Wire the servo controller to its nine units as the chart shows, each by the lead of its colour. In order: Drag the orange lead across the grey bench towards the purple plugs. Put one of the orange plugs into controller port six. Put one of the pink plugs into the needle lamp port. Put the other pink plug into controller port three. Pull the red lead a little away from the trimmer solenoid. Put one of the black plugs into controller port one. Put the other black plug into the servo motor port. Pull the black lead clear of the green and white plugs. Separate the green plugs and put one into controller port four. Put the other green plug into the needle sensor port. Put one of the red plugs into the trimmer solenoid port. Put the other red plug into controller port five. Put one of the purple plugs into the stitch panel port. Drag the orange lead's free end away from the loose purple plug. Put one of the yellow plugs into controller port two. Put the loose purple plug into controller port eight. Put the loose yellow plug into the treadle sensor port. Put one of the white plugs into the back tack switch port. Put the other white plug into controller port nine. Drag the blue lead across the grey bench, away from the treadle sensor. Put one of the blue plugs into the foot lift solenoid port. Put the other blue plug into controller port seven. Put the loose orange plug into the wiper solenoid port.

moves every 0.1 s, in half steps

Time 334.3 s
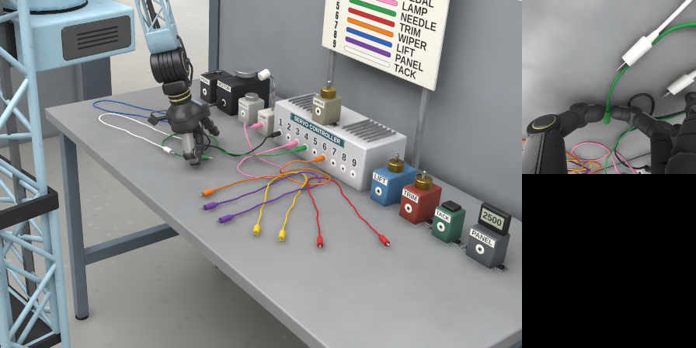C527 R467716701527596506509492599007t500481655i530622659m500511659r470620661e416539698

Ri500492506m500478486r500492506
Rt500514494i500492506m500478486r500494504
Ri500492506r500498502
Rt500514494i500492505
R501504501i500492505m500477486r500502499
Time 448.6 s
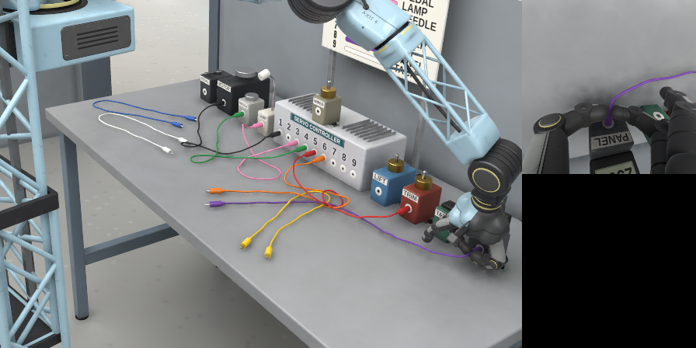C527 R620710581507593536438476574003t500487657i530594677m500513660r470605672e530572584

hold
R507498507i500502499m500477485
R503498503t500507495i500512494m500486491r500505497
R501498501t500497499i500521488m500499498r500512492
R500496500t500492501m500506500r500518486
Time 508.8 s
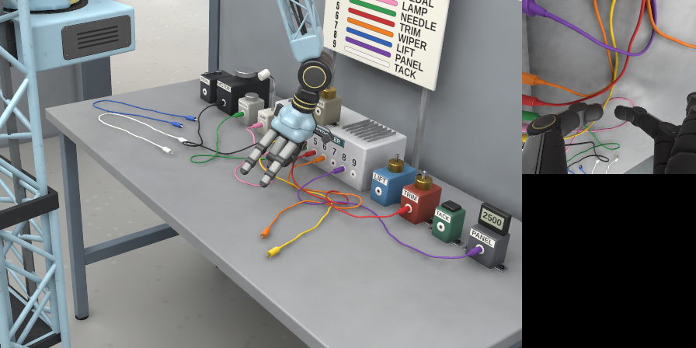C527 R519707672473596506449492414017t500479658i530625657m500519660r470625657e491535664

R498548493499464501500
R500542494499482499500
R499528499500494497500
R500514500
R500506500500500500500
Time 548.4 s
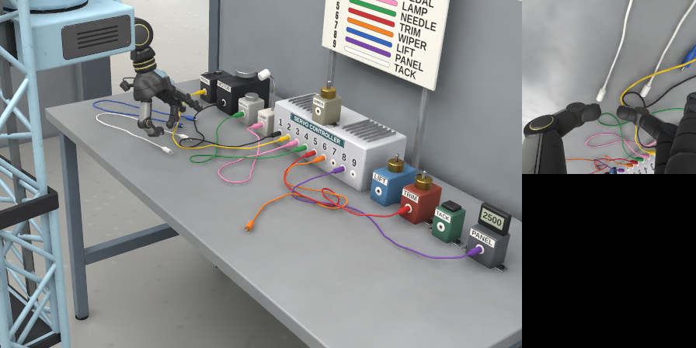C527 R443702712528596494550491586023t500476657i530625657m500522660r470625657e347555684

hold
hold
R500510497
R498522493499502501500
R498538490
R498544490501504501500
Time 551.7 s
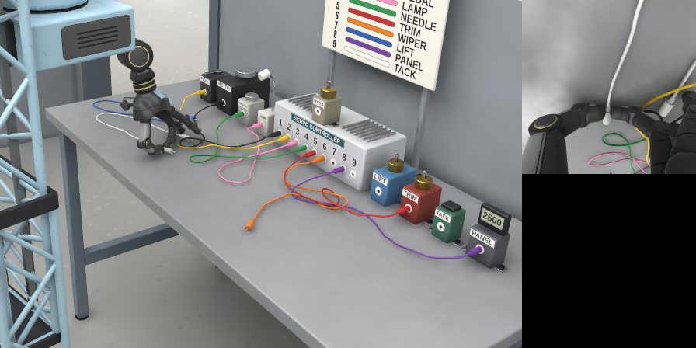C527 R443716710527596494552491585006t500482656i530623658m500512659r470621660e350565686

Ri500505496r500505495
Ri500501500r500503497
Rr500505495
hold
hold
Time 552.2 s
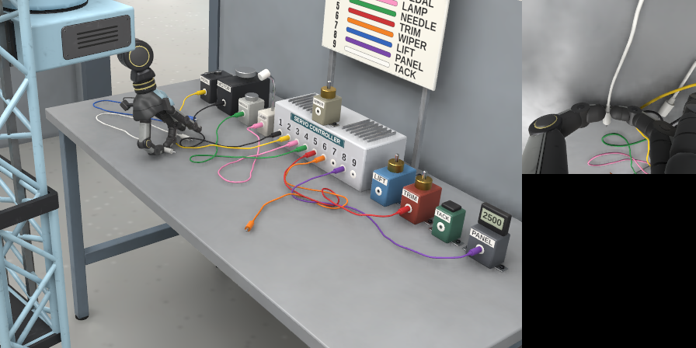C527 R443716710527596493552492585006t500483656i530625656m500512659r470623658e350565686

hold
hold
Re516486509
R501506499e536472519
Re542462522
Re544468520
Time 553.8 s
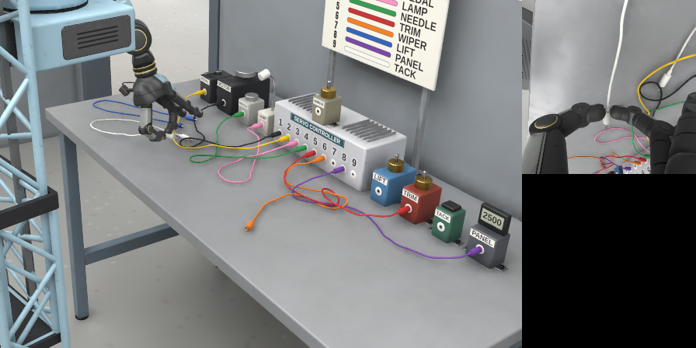C527 R445701700527596495548491587006t500483657i530625657m500511660r470623658e372532693

R507490463500498500500e561460507
R508490461499496499500e521482500
R506492460e470508494
R508492446500494500500e441530490
R516494428500492500500e430544488
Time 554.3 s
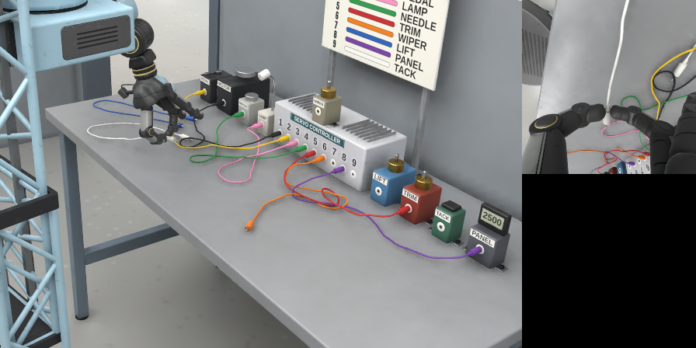C527 R446699690527596496545491589006t500483657i530625657m500511660r470623658e373530692

R521494417501492501500e420562484
R528494404503490500500e414580482
R538492389503486500500e423602481
R549492383501486499500e445616483
R557492382503486500500e474622490
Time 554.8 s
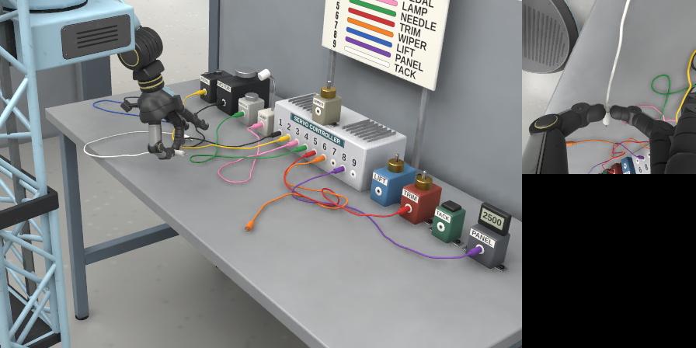C527 R455697664527596501536489593005t500483657i530625657m500511660r470623658e354552688

R563494385503486500500e506620500
R569494390503486500500e533620505
R564496402501488501500e557602511
R558496418501490501500e591560525
R553496426501492499500e619522535
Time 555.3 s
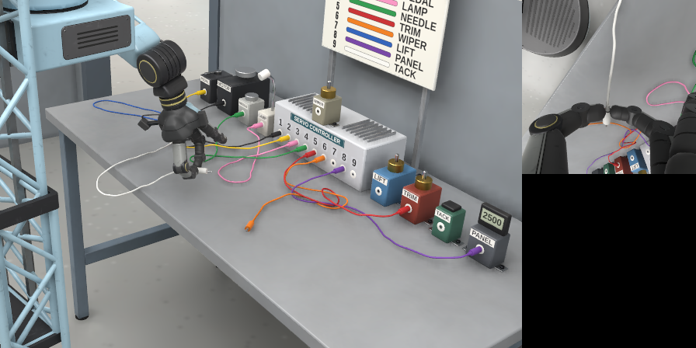C527 R471695638527596506525487596005t500483657i530625657m500511660r470623658e364578690

R553498429501492499500e625518532
R550496432500492500500e624518523
R547496432500492500500e611534511
R545496432501494501500
R542494433501494501500e606536501
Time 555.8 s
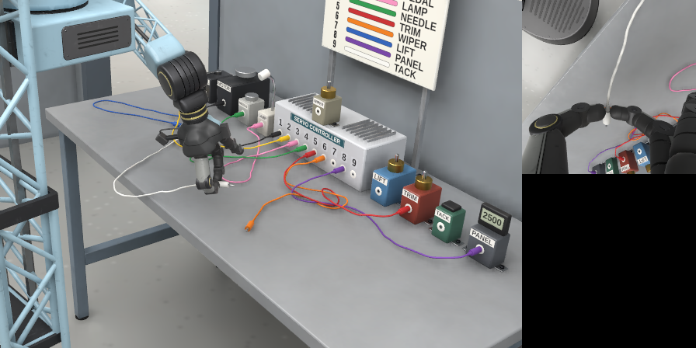C527 R483694620526596509517486597006t500483657i530625657m500511660r470623658e394586695

R540494434500494500500e610526497
R541494437500494500500e606528490
R538494437501494501500e614522487
R533492436501492501500e615520483
R535492434501492499500e598534475
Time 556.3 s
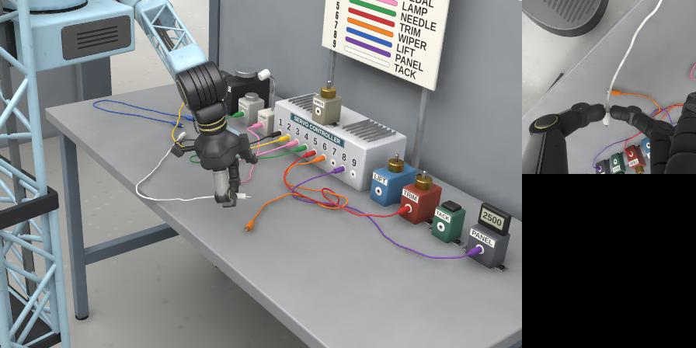C527 R493692604525596512511485598006t500483657i530625657m500511660r470623658e423592693

R533492436501494499500e595532470
R531490436501494501500e609512469
R532488435501494501500e606514463
R533488433500494500500e588528459
R531486436500492500500e588522456
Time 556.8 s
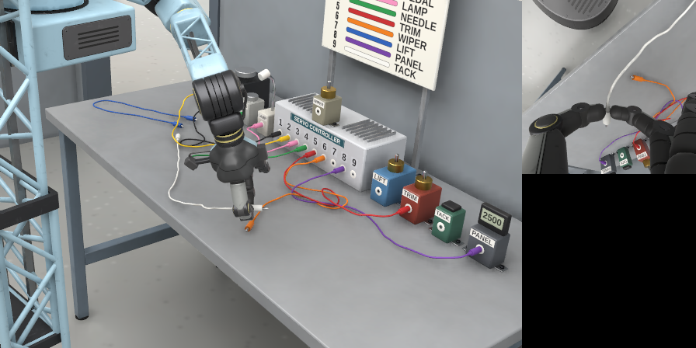C527 R501689587524596515505483598006t500483657i530625657m500511660r470623658e449599684

R531484436500492500500e588518453
R533484436501492501500e594508450
R533484436501492501500e586512446
R533482436501492499500e589502443
R536480433501492499500e583504440
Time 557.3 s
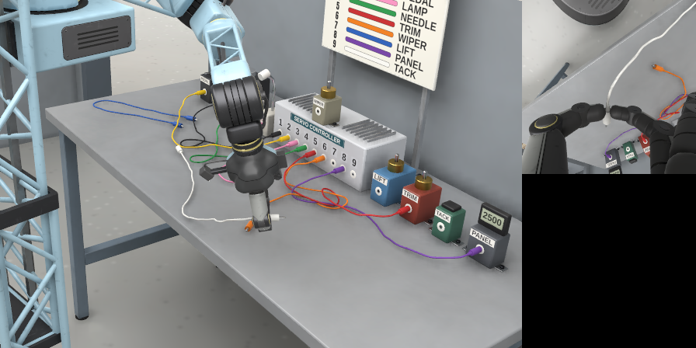C527 R510685570523596518497482598006t500483657i530625657m500511660r470623658e472602671

R539478433501492501500e579506436
R539478433501492501500e577500435
R540476434500492500500e573498434
R545474432500492500500e564504431
R547472430500492500500e570488428
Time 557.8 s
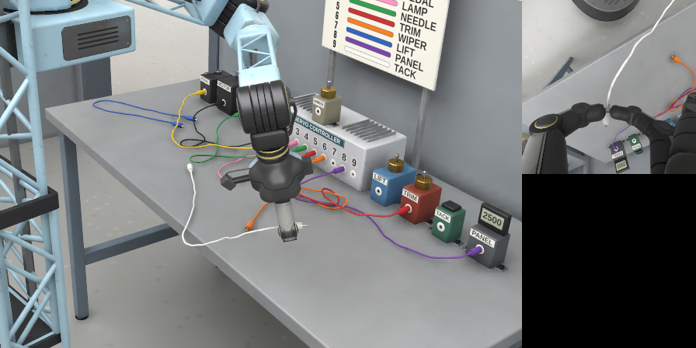C527 R520679553520596521490481598006t500483657i530625657m500511660r470623658e492603653

R549470428501492501500e582460423
R554466425501492501500
R565460416500488500500
R576456412500486500500e562486405
R586452416503484500500e557484403
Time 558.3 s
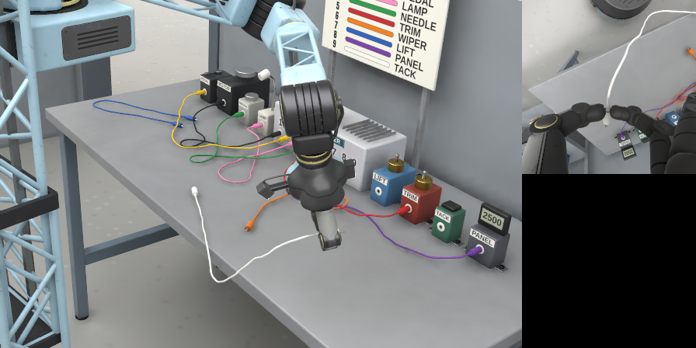C527 R536669532517596524480479596006t500483657i530625657m500511660r470623658e511596630

R594454431503482500500e549480410
R603456461501480501500e536476433
R606464499501478501500e523474462
R600478547501478501500e507476501
R585492588501482499500e489482542
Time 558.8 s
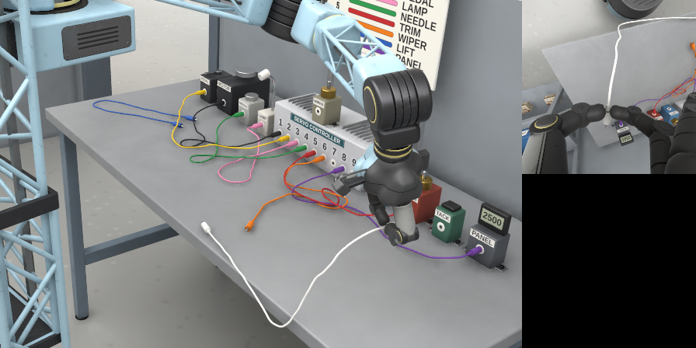C527 R562660526510595530463476590006t500483657i530625657m500511660r470623658e520590616

R567504611501484499500e477490565
R553512620501486499500e471498568
R546522619501486501500e468502565
R543534617501488501500e472488561
R540548614503488500500e480472552
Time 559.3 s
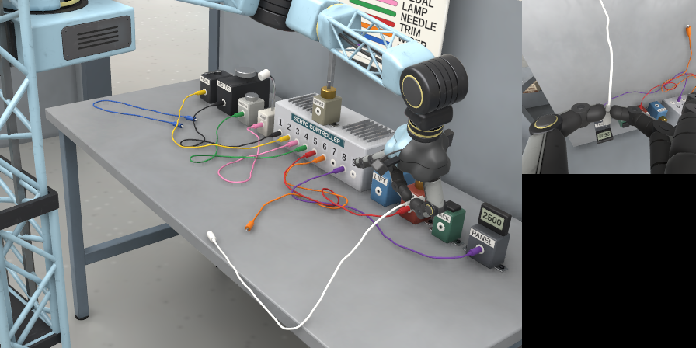C527 R577664555504595531452474584006t500483657i530625657m500511660r470623658e513588632

R537558608503488500500
R528572598500490500500
R519586590500490500500
R514598583501492499500e474546517
R515602573501494499500e476550508
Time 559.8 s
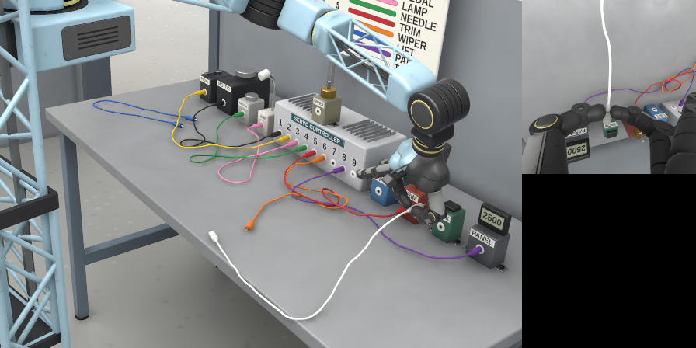C527 R584684581500594533444473579006t500483657i530625657m500511660r470623658e507591640

R522604571500494500500e482548500
R532592572500494500500e491538492
R543572563e502526483
R548548548e507520477
R540530533
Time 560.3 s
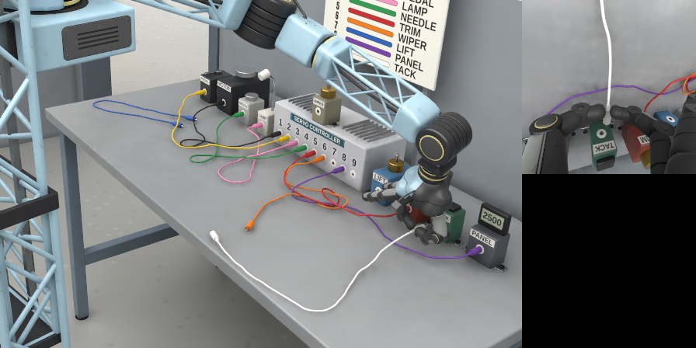C527 R593706598498594533442472576006t500483657i530625657m500511660r470623658e505600637

R527516521
R513504509
R504500501
R500500497501500499500
hold
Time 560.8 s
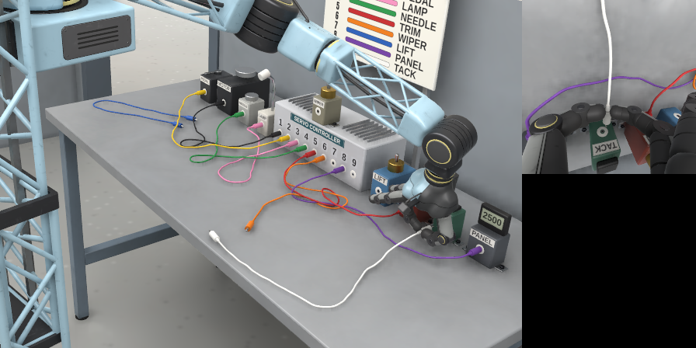C527 R597708600499594533442473576006t500483657i530625657m500511660r470623658e506601635

R501500499
R510500498497498497500
R517502499496496496500
R517502505
R513502506499498499500
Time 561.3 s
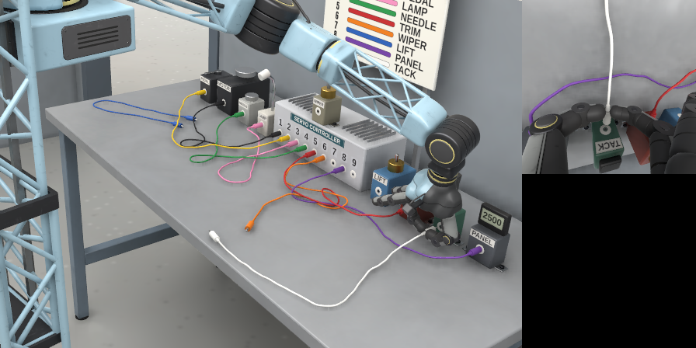C527 R599709600500595531440475576006t500483657i530625657m500511660r470623658e506601634

R509500505
R504500504
hold
hold
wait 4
R497498500
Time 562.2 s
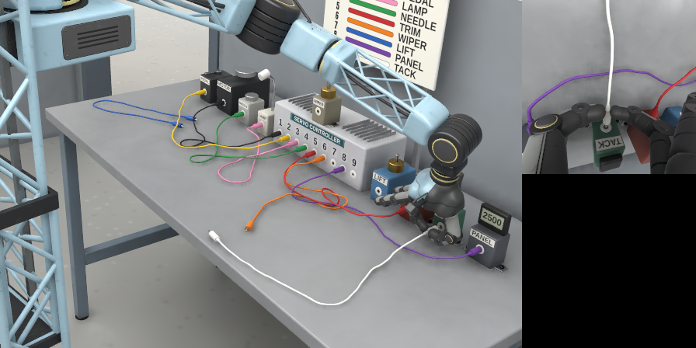C527 R601709601500595531439475576006t500483657i530625657m500511660r470623658e507601634

hold
hold
hold
R503504503
R507506504e508492494
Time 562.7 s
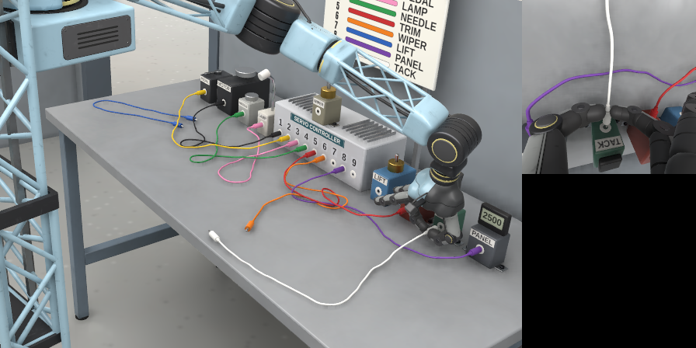C527 R601709602500595531439475575006t500483657i530625657m500511660r470623658e507601634

R509506505e511484494
R507502504e510482495
R504500504e505488497
R503498505
R506498505
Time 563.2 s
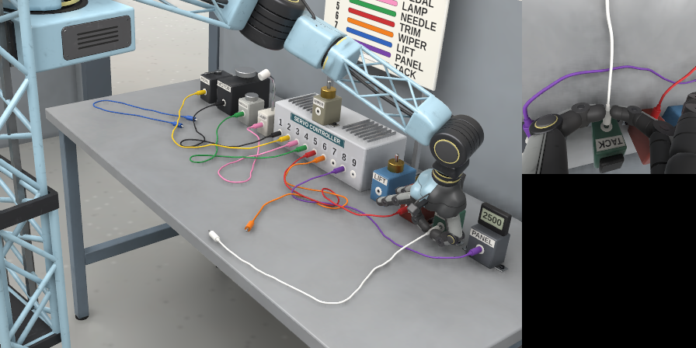C527 R602710603500595531439475576005t500483657i530625657m500511660r470623658e509598633

R507498507
R510496509
R515496513
R515498513
R516498515
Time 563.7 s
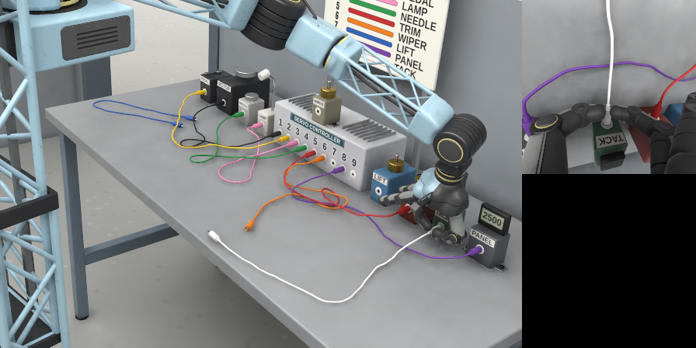C527 R604709603500595531439475575005t500483657i530625657m500512660r470623658e509598632

R516498515i500502498m500485491r500505495
Rt500513493
Rr500505495
Rm500484491r500505495
R511496512t500509495m500488494r500502498
R504498504t500503498i500501499m500495498r500501499
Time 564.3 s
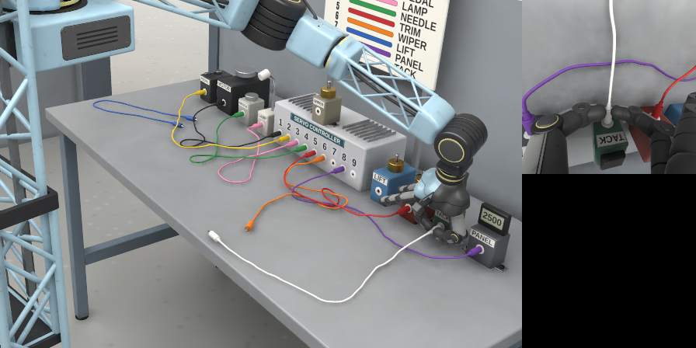C527 R604709604500595531438476575006t500484657i530625657m500513660r470624658e510598631

R499500499t500499500i500501500m500499500r500501500
R496500496m500501500r500501499
R493502496501504501500t500499500r500501499
R487502491505506494500t500499500i500500501m500501500r500499501
R482502487511506488500t500497500i500501500m500502500r500500501
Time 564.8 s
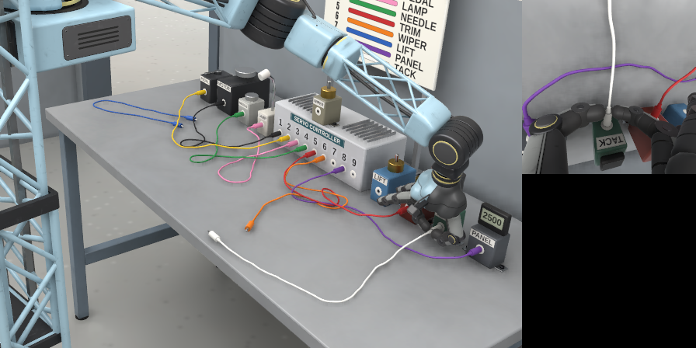C527 R602710602503594534439475575009t500482657i530626656m500514660r470624658e509598633

R485500489509504490500
Rt500499500i500499501m500503499r500501499
R500500500m500502500
Rt500501501
R500500500t500502501m500498500
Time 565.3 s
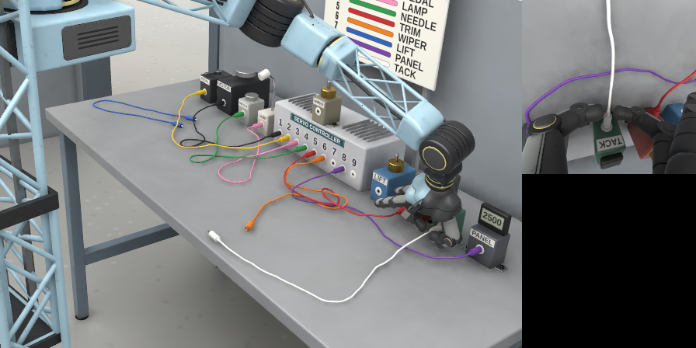C527 R601710602507593536439475575013t500481657i530625657m500517660r470623659e508597635

R501502501t500505501m500495500
R502504504
R502502504t500505500m500495500
R503500503t500504500m500495500
R504498501t500499500m500495500
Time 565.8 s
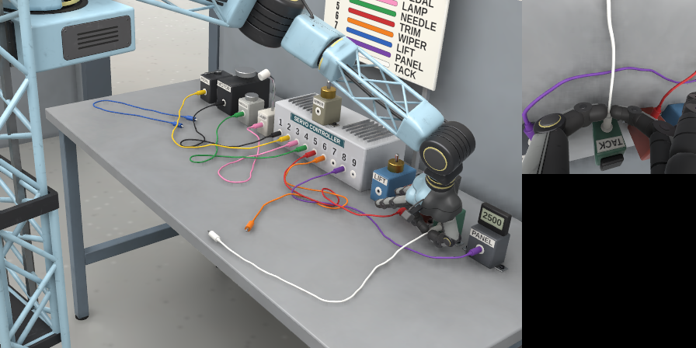C527 R602710602507593536439475575002t500486658i530625657m500511661r470623659e508597634

R506496503t500502498m500494497r500501499
R507496507t500509495i500496503m500485491r500498501
R509498508t500515491i500492506m500477484r500495504
R510498509t500516490i500492507m500476483r500492506
R512498511i500492506r500494505
